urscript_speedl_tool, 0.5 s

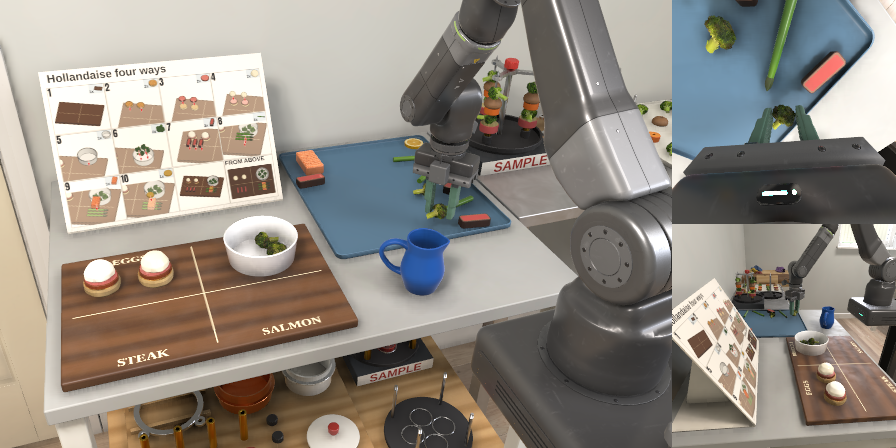R 219 650 1044, 0 100 0, 87 0 -49, 33. Base. Camera 696, 1 55 83, 100 -3 0

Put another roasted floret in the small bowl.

speedl(in_tool([-0.123, -0.085, -0.093, 0.00, 0.00, 0.01]), a=5)
rq_move(181)
set_base([0.000, 0.000, 0.000])
